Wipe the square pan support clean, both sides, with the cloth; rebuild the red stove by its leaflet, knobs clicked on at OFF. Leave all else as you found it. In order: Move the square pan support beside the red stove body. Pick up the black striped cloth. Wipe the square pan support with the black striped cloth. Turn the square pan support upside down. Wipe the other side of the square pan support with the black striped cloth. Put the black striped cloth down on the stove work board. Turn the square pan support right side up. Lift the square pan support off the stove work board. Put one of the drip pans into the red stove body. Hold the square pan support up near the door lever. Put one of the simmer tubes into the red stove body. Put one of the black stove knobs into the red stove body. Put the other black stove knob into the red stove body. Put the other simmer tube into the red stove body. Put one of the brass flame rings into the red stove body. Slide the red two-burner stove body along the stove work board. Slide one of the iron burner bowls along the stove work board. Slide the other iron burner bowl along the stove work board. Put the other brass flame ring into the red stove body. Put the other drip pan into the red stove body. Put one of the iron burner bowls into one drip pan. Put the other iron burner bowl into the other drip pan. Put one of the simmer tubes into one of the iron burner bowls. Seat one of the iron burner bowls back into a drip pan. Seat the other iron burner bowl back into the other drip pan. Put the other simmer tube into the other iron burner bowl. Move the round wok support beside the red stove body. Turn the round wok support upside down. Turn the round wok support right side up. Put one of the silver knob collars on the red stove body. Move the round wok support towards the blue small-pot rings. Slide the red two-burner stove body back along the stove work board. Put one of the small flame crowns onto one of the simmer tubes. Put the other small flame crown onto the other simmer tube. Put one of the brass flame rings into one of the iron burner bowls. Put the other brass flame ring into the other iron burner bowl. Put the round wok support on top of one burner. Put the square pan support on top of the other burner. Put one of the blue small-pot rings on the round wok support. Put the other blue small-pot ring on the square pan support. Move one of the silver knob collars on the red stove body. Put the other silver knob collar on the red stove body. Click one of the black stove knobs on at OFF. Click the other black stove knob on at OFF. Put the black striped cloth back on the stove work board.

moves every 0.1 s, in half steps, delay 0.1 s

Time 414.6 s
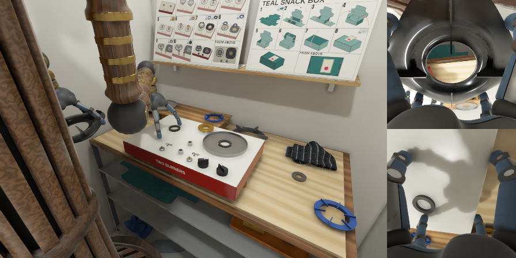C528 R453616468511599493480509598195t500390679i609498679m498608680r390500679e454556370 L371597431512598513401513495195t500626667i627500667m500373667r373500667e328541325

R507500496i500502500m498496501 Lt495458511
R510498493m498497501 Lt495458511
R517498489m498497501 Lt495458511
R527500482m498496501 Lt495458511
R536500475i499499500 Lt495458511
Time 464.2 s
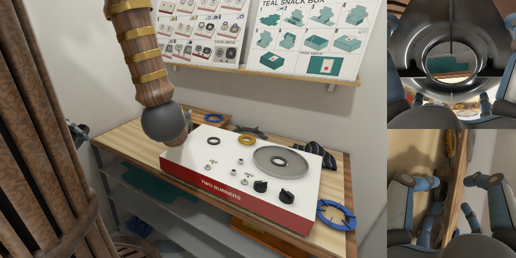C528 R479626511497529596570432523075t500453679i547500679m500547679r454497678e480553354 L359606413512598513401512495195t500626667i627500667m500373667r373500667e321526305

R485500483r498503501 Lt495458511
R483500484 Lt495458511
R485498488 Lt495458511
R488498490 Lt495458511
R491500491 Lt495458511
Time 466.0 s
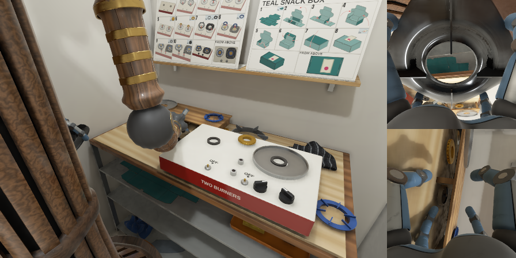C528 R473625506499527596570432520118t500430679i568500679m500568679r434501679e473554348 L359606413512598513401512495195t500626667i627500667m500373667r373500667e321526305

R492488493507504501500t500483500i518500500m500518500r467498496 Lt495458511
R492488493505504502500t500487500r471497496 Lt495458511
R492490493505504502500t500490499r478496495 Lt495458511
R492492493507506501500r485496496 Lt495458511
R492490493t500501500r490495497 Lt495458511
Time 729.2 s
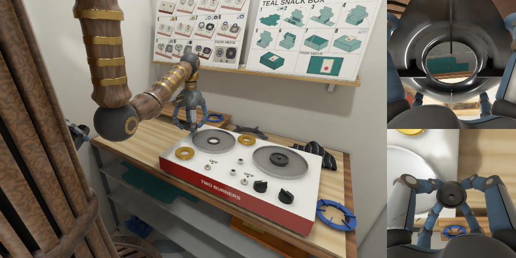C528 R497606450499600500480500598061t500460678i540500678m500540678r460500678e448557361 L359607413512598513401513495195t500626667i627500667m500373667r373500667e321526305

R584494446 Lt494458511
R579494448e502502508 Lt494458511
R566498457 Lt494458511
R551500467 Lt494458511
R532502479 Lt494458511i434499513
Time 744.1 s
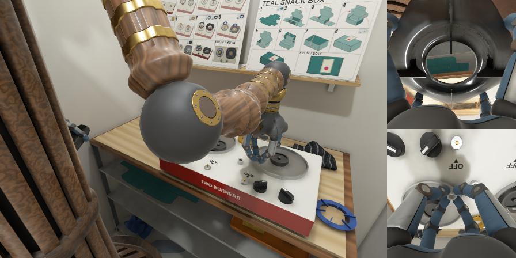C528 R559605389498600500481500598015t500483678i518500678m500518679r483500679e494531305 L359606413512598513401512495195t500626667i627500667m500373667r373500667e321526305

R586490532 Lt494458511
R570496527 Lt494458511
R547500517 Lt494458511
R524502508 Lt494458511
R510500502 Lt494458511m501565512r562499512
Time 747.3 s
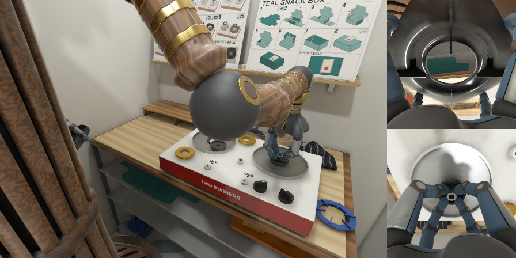C528 R579610396501600500481500598027t500477677i523500677m500523677r477500677e510530318 L359606413512598513401512495195t500626667i627500667m500373667r373500667e321526305

R497496499t500496502i502500501m500504502r496500502 Lt494459511
R496492497t500504499i492500497m500493498r507500498 Lt494458511r562499512
R486486498500496500500t500512494i480500490m500481490r520500490 Lt494458511
R472480498500494500500t500518491i474500485m500474485r526500485 Lt494458511
R452478498498490501500t500510495i486500491m500485491r515500491 Lt494459511
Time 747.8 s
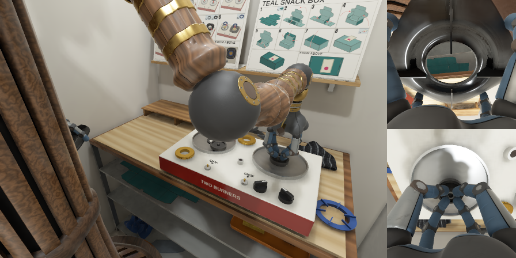C528 R578608396501600500480500598012t500482674i512500672m500514672r484500673e510530317 L359606413512598513401512495195t500626667i627500667m500373667r373500667e321526305

R431484497499486503500t500495503i506501503m501504503r500500501 Lt494459511
R411494498499484503500t500487506i517501508m501516508r488501506 Lt494458511
R402502496499482503500t500487506i518501508m501517508r485501508 Lt494458511
R404506497499480503500r484501508 Lt494459511
R413506497499482503500r493500503 Lt494459511r563499512
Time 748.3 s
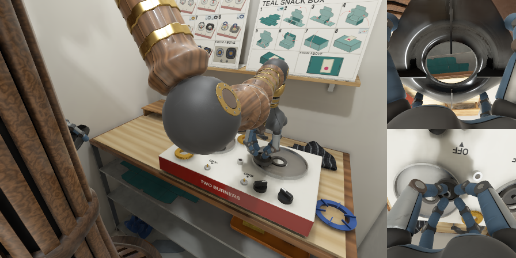C528 R558605395501600500466500594031t500474678i524500677m500524677r475500678e501530309 L359607413512598513401512495195t500626667i627500667m500373667r373500667e321526305

R428508499500486504500i502500501r499500500 Lt494458511
R445510499500488504500 Lt494458511r562499512
R466508499499492503500 Lt494459511
R482508500 Lt494459511
R492506502 Lt494458511r563499512
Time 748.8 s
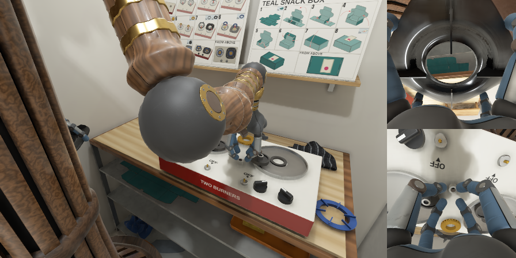C528 R543607395500600500456500590036t500472679i528500679m500528678r472500679e495529303 L359606413512598513401512495195t500626667i627500667m500373667r373500667e321526305

Lt494458511
Lt494459511r562499512
Lt494459511
Lt494458511
R498504501 Lt494458511r563499512
R496510502 Lt494459511
R496518502 Lt494459511r562499512
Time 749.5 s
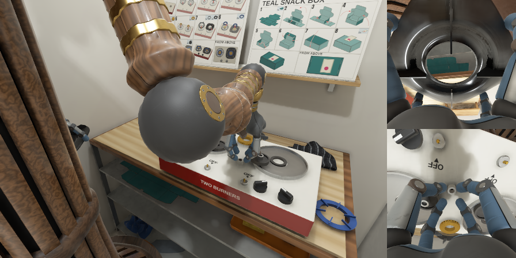C528 R543608395499600500456500590036t500472679i528500679m500528678r472500679e495529303 L359606413512598513401512495195t500626667i627500667m500373667r373500667e321526305

R498524501 Lt494458511
R498522501 Lt494458511
R498514501 Lt494459511r563499512
R499508498 Lt494459511
R499506498500500500500 Lt494458511r562499512
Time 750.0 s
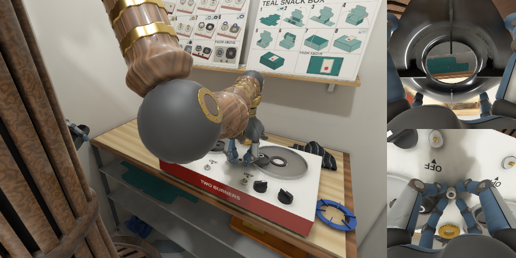C528 R542613395500600500456500590036t500472679i528500679m500528678r474501678e494530304 L359606413512598513401512495195t500626667i627500667m500373667r373500667e321526305

Rr498498501 Lt494458511
Rt500502500i499500500m500499500r500499501 Lt494459511
Rt500505500i495500500m500496500r504499501 Lt494459511r563499512
Rt500505500 Lt494458511
Rt500505500i495500500m500496500r506499500 Lt494458511
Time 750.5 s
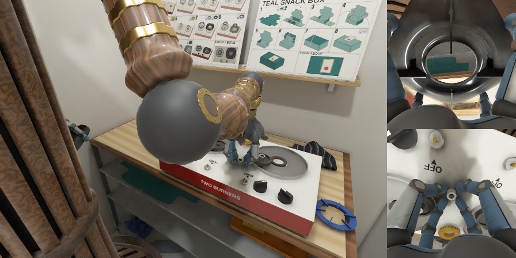C528 R542614395500600500456500590033t500474679i527500679m500527679r474501679e494530304 L359606413512598513401512495195t500626667i627500667m500373667r373500667e321526305

Rt500505500i495500500m500495500r506500499 Lt494459511r562499512
Rt500505500i495500500r506500499 Lt494459511
Rt500505500i495500500m500495500r506500500 Lt494458511
Rt500505500i494500500m500495500r505500500 Lt494458511r563499512
Rt500501499i498500499m500498499r502500499 Lt494459511
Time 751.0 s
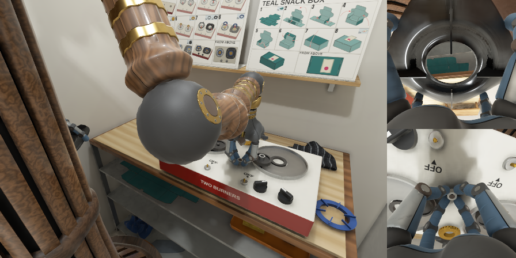C528 R542614395500600500456500590019t500482679i520500679m500521679r482500679e494530304 L359606413512598513401512495195t500626667i627500667m500373667r373500667e321526305

Rt500504497i493500496m500494496r506500496 Lt494459511
Rt500507495i489500493m500490494r511500493 Lt494458511r562499512
Rt500508496i487500493m500489494r512500493 Lt494458511
Rm501489494 Lt494459511
Lt494459511r563499512
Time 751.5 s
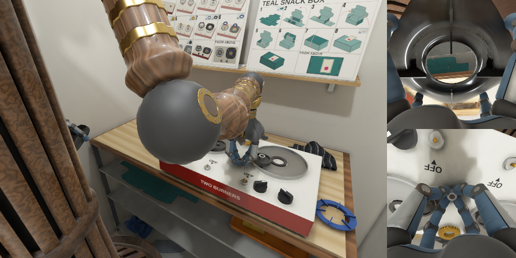C528 R542614395500600500456500590016t500483678i518500679m499519678r483500679e494530304 L359606413512598513401512495195t500626667i627500667m500373667r373500667e321526305

Rt500507496 Lt494459511
R498494501 Lt494458511
R497486504 Lt494458511r562499512
R490478516 Lt494459511
R481474530 Lt494459511
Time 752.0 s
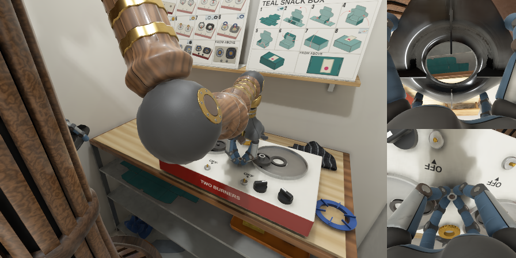C528 R542612395500600500456500590016t500484678i518500679m499519678r483500678e494530304 L359606413512598513401512495195t500626667i627500667m500373667r373500667e321526305

R470472551 Lt494458511r563499512
R461474569 Lt494458511
R453478584 Lt494459511
R449484589 Lt494459511r562499512
R447486590 Lt494459511
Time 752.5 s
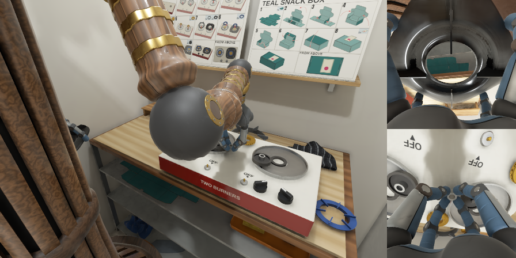C528 R534606410500600500456500590016t500483678i518500679m499519678r483500678e496535313 L359606413512598513401512495195t500626667i627500667m500373667r373500667e321526305

R449488589i488498494m501490495r512501494 Lt494458511
R456492576 Lt494458511r563499512
R466496560 Lt494459511
R474500538 Lt494459511
R486504521 Lt494458511r562499512
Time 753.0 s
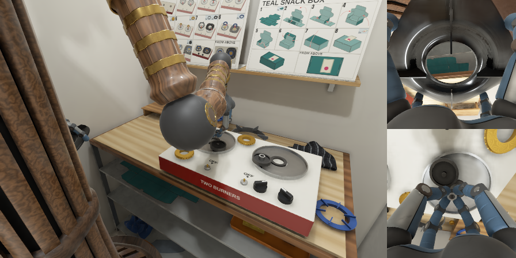C528 R522603432500600500456500590016t500483678i518500679m500519678r483500679e496544332 L359606413512598513401512495195t500626667i627500667m500373667r373500667e321526305

R495502507 Lt494458511
R498500501 Lt494459511
Lt494459511r563499512
Lt494459511
R497498499 Lt494458511
Lt494458511r562499512
Lt494459511
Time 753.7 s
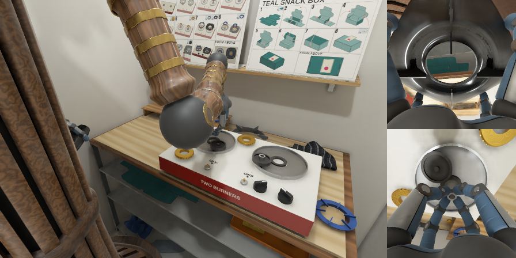C528 R521604434500600500456500590016t500483678i518500679m500519678r483500679e495545334 L359606413512598513401512495195t500626667i627500667m500373667r373500667e321526305

R498498496 Lt494459511
Lt494458511r563499512
Lt494458511
Lt494459511
Lt494459511r562499512
R498500501 Lt494458511
R498504501 Lt494458511
R500508500499500498500 Lt494459511r563499512
R499516498 Lt494459511
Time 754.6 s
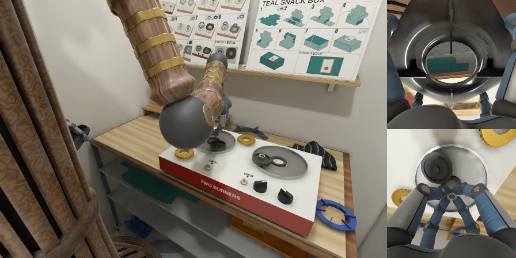C528 R521605434500600500456500590016t500483678i518500679m500519678r483500679e495545334 L359606413512598513401512495195t500626667i627500667m500373667r373500667e321526305

R499520498 Lt494459511
R499518498 Lt494458511r562499512
R497514499 Lt494458511
R498508501 Lt494459511r563499512
Lt494459511
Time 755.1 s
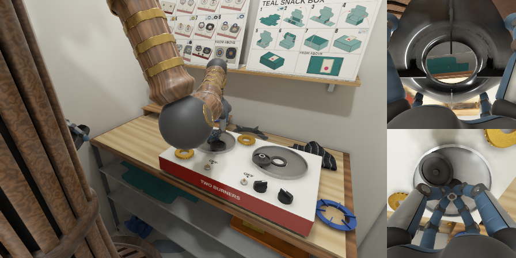C528 R521609434500600500456500590016t500483678i518500679m500519678r483500679e495545334 L359606413512598513401512495195t500626667i627500667m500373667r373500667e321526305

R497500499 Lt494458511
Lt494458511r562499512
Lt494459511
Lt494459511r563499512
R498496501 Lt494458511
R498490501i488499493m501491495r512501493 Lt494458511
R499482498 Lt494459511r562499512
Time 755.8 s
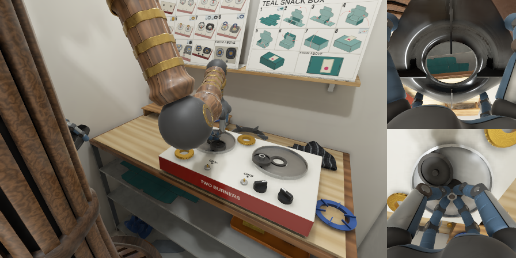C528 R521610434500600500456500590016t500483678i518500679m500519678r483500679e494545334 L359606413512598513401512495195t500626667i627500667m500373667r373500667e321526305

R501474493 Lt494459511
R503468485 Lt494459511r563499512
R508468471 Lt494458511
R515474454 Lt494458511
R522484437e510472441 Lt494459511r562499512
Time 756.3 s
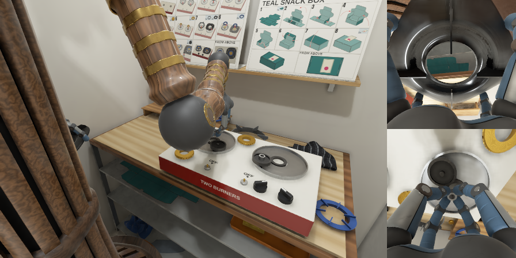C528 R522603430501600500456500590016t500484678i518500679m500519678r483500678e495544331 L359607413512598513401512495195t500626667i627500667m500373667r373500667e321526305

R527494426 Lt494459511
R529502420 Lt494458511r563499512
R527508421 Lt494458511
R523514423 Lt494459511
R523518430 Lt494459511r562499512
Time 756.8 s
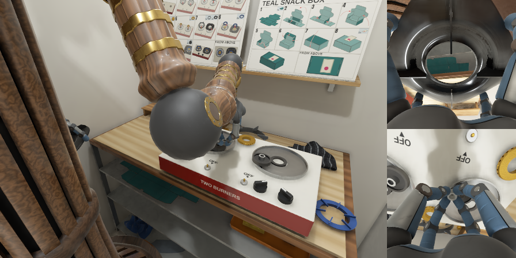C528 R530603409501600500456500590016t500484678i518500679m500519678r483500678e495535313 L359606413512598513401512495195t500626667i627500667m500373667r373500667e321526305

R518520443 Lt494458511m501565512
R513524460 Lt494458511r563499512
R507526478 Lt494459511m501565513
R502526490 Lt494459511
R499524498 Lt494459511
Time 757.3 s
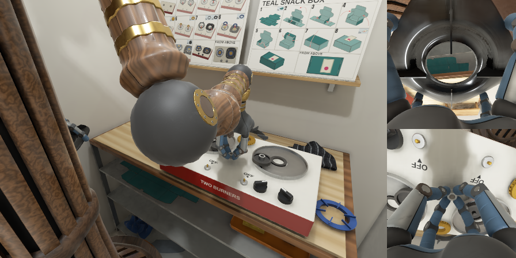C528 R534609397500600500456500590016t500484678i518500679m500519678r483500678e492530303 L359606413512598513401512495195t500626667i627500667m500373667r373500667e321526305

R498518501 Lt494458511
R498512501 Lt494458511
R498506501 Lt494459511
Lt494459511
Lt494459511
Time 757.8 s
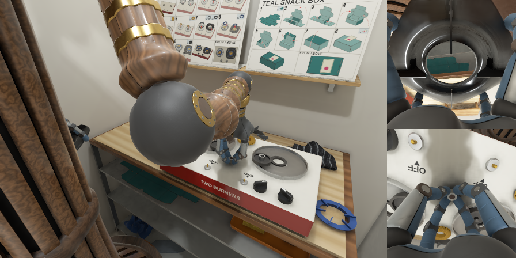C528 R534614397500600500456500590016t500484678i518500679m500519678r483500678e492530303 L359606413512598513401512495195t500626667i627500667m500373667r373500667e321526305

Lt494458511
Lt494458511
Rt500504498i492500496m500494497r507500496 Lt494459511
Rt500501500i499500500m500499500r501500500 Lt494459511
Rt500499500i501500500m500501500r499500500 Lt494459511
Rt500499500i501500500m500501500r499500500 Lt494458511
Rt500498499i502500499m500502499r498500499 Lt494458511
Rt500497499i502500499m500502499r498500499 Lt494459511
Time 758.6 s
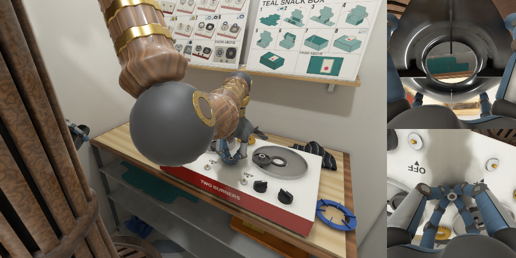C528 R534613397500600500456500590019t500482679i520500679m500521679r481500679e492530303 L359606413512598513401512495195t500626667i627500667m500373667r373500667e321526305

Rt500493500i506500500m500506500r494500500 Lt494459511
Ri505500501m500505501 Lt494459511
Rm500503501r495500501 Lt494458511
Ri501500500 Lt494458511
R498494501 Lt494459511
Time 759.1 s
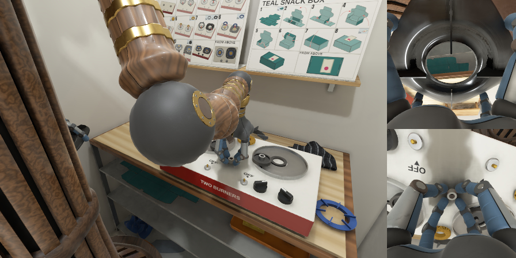C528 R534613397500600500456500590031t500475679i525500679m500526678r476500679e492530303 L359606413512598513401512495195t500626667i627500667m500373667r373500667e321526305

R498480501 Lt494459511
R498468501 Lt494459511
R498464501 Lt494458511
R498468501t500495500i505500500m500504500r495500500 Lt494458511
R503478501t500489500i511500500m500510500r490500500 Lt494459511
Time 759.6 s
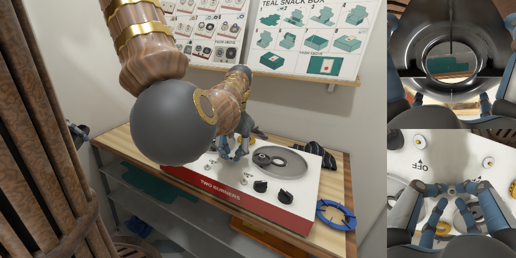C528 R534608397500600500456500590032t500475679i525500679m500526679r474500679e492529302 L359606413512598513401512495195t500626667i627500667m500373667r373500667e321526305

R512486501500498500500t500485500i515500500m500515500r485500500 Lt494459511
R522486500500496500500t500483500i517500500m500518500r482500500 Lt494459511
R533484499500492500500t500484500i517500500m500517500r482500500 Lt494458511
R543486501500488500500r488500500 Lt494458511
R549492500500484500500 Lt494459511
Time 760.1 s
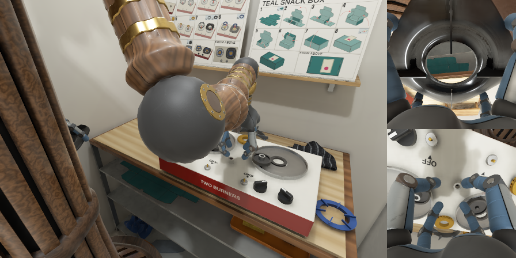C528 R539603397500600500453500588073t500453679i545500679m500545679r455500679e495528303 L359606413512598513401512495195t500626667i627500667m500373667r373500667e321526305

R555496499500480500500 Lt494459511
R557498498500478500500 Lt494459511
R555500499502478499500 Lt494458511
R553500498501480497500 Lt494458511
R548498498501482497500 Lt494459511
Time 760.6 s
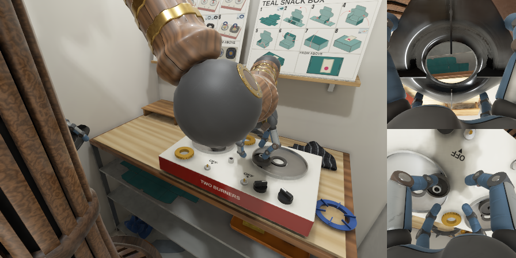C528 R554602396499600500437500578083t500448679i551500679m500551679r448500679e507523305 L359606413512598513401512495195t500626667i627500667m500373667r373500667e321526305

R538498499500484500500 Lt494459511
R526500498500490500500 Lt494459511
R513500500502494499500 Lt494458511
R504498500501498497500 Lt494458511
Lt494459511
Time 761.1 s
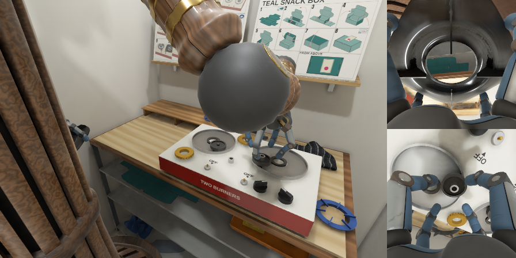C528 R564603396499600500428499569083t500448679i551500679m500551679r448500679e513520306 L359606413512598513401512495195t500626667i627500667m500373667r373500667e321526305

Lt494459511
Lt494459511
R498500501 Lt494458511
R495504498500498500500 Lt494458511
R493508495500496500500 Lt494459511
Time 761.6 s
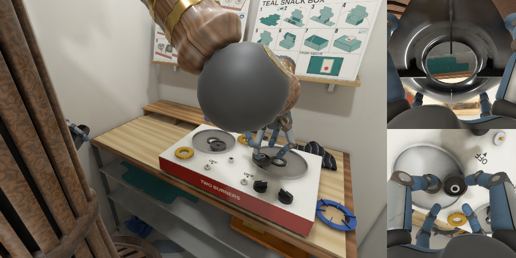C528 R564603396500600500428500569083t500448679i551500679m500551679r448500679e513520306 L359606413512598513401512495195t500626667i627500667m500373667r373500667e321526305

R492514493498494501500 Lt494459511
R490518494498494501500 Lt494459511
R491522496500496500500 Lt494459511
R495524498 Lt494458511
R496522500500498500500 Lt494458511
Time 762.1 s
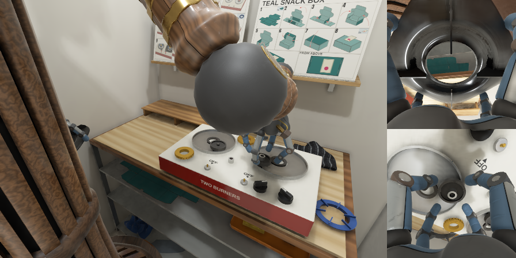C528 R562608394500600500425500566083t500448679i551500679m500551679r448500679e512520305 L359606413512598513401512495195t500626667i627500667m500373667r373500667e321526305

R496516502 Lt494459511
R498510501 Lt494459511
R498506501 Lt494459511
Lt494459511
Lt494458511
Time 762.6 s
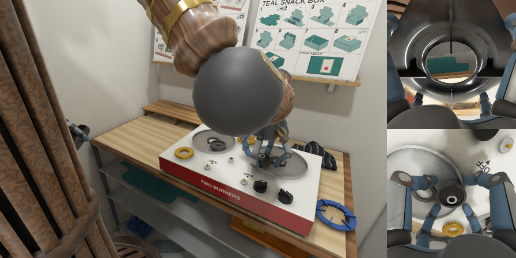C528 R562612394499600500424500565083t500448679i551500679m500551679r448500679e512521306 L359606413512598513401512495195t500626667i627500667m500373667r373500667e321526305

Rt500501500i499500500m500499500r502500500 Lt494458511
Rt500504500i495500500m500496500r505500500 Lt494459511m500565513
Lt494459511
Rt500504500i496500500m500496500r505500500 Lt494459511
Rt500504500i496500500m500496500r505500500 Lt494458511
Rt500504500i496500500m500496500r505500500 Lt494458511r562499512
Rt500504500i496500500m500496500r505500500 Lt494459511
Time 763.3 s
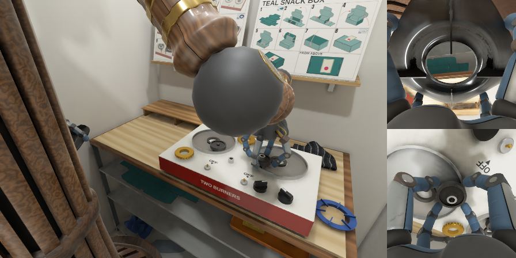C528 R562612394500600500424500565073t500454679i546500679m500546679r455500679e511521306 L359606413512598513401512495195t500626667i627500667m500373667r373500667e321526305

Rt500504500i496500500m500496500r505500500 Lt494459511r563499512
Rt500504500i496500500m500496500r500500499 Lt494459511
Rt500504500i500500501m500501500r499500499 Lt494458511
Rt500502499i495500498m500495498r507500498 Lt494458511r562499512
Rt500506497i488500496m500488496r515500496 Lt494459511
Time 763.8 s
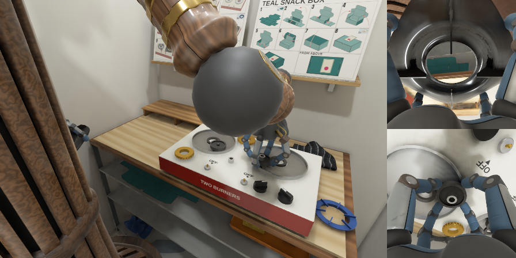C528 R562611394500600500424500565065t500459679i543500679m500544679r457500679e512521306 L359606413512598513401512495195t500626667i627500667m500373667r373500667e321526305

Rt500511495i482500493m500481493r520500493 Lt494459511r563499512
Lt494459511
Ri482501493 Lt494458511
R498490501 Lt494458511r562499512
R498480501 Lt494459511
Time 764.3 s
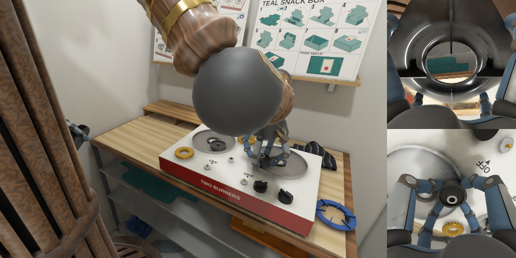C528 R562612394499600500424500565062t500460678i541500679m500542678r459500678e511521306 L359606413512598513401512495195t500626667i627500667m500373667r373500667e321526305

R498474501 Lt494459511r563499512
R498474501 Lt494459511
R503482501 Lt494458511
R510490502 Lt494458511r562499512
R521496502 Lt494459511
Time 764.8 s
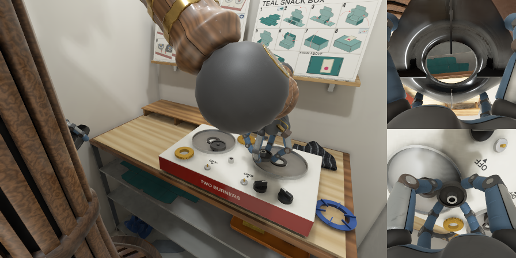C528 R563607394500600500424500565062t500460678i541500678m500542678r459500678e512519305 L359606413512598513401512495195t500626667i627500667m500373667r373500667e321526305

R531498504 Lt494459511r563499512
R540500504 Lt494459511
R546498506 Lt494458511
R543498505 Lt494458511
R539498505 Lt494459511r562499512
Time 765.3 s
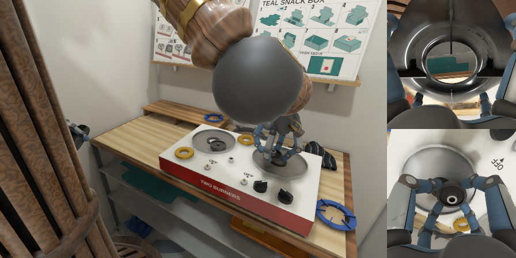C528 R573607395499600500424500565062t500460678i541500678m500542678r459500678e518518309 L359606413512598513401512495195t500626667i627500667m500373667r373500667e321526305

R527498504 Lt494459511
R517496503 Lt494459511r563499512
R507496501 Lt494458511
Lt494458511
Lt494459511
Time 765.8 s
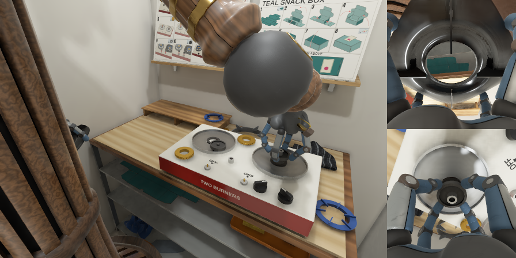C528 R579607396499600500424500565062t500460678i541500678m500542678r459500678e522517312 L359606413512598513401512495195t500626667i627500667m500373667r373500667e321526305

Lt494459511r562499512
Lt494459511
R498500501i482502493m498483494r518501494 Lt494458511r563499512
R500504500 Lt494458511
R500510500501500497500 Lt494459511
R500514500 Lt494459511
